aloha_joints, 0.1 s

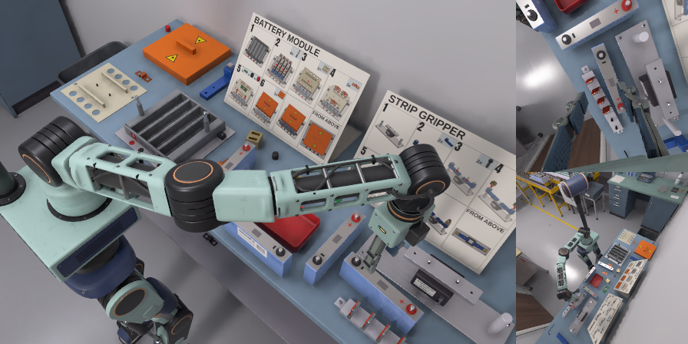R joints -97 -73 -104 46 -68 93 -117, 356 -581 1070, -1 0 -100, 98 -20 -1, 54. Torso joints 449. Base. Camera -124 -682 1914, 44 41 -80, 68 -74 0
[-1.696, -1.268, -1.815, 0.802, -1.193, 1.625, -2.042, 0.39, 0.449, 0.000, 0.000, 0.000]

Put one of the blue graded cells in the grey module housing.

[-1.774, -1.349, -1.838, 0.649, -1.234, 1.591, -2.210, 0.38, 0.449, 0.000, 0.000, 0.000]
